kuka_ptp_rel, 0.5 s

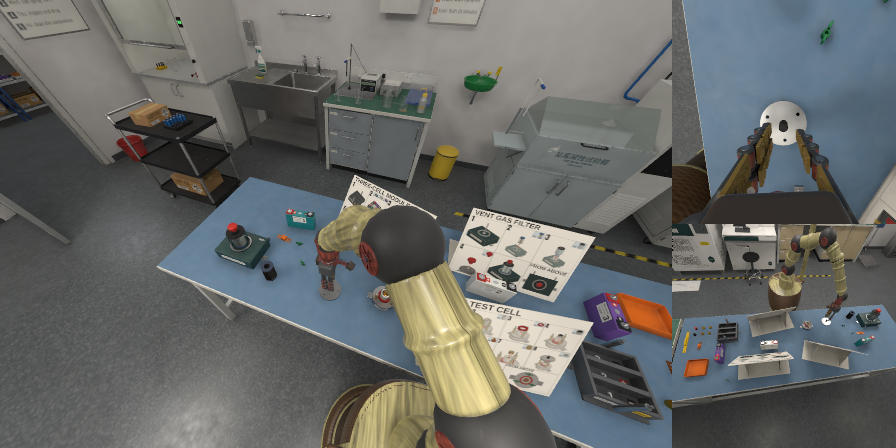R joints -37 16 38 90 -1 36 -47, 468 331 80, 0 -1 -100, 100 -8 0, 38. Torso joints 279. Base. Camera 54 216 917, 65 15 -75, 22 -97 0

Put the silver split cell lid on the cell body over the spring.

PTP_REL {A1 -0.27, A2 0.83, A3 0.32, A4 -0.42, A5 0.00, A6 -0.74, A7 0.27}
